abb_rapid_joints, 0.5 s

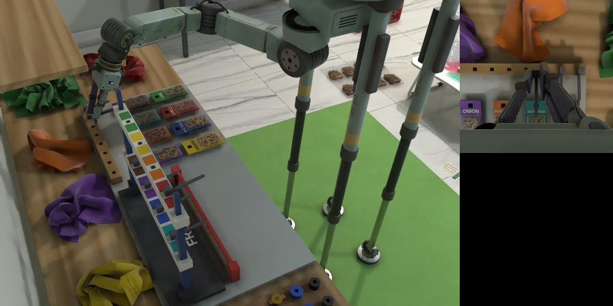R joints 71 87 -77 101 -102 82 27, 799 -184 867, 41 2 -91, 3 -100 0, 13. Torso joints 600. Base. Camera 915 1002 1742, -31 -67 -68, -91 42 0
MoveAbsJ [71.1,86.9,-76.8,100.9,-101.6,81.6,27.2], vmax, fine, tool0;
g_MoveTo 13.0;
Set_torso [600.1];
Set_base [0.0,0.0,0.0];

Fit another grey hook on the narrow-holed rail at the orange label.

MoveAbsJ [68.0,93.7,-68.8,109.8,-94.5,90.5,40.1], vmax, fine, tool0;
g_MoveTo 0.2;
Set_torso [601.0];
Set_base [-0.1,0.0,0.0];
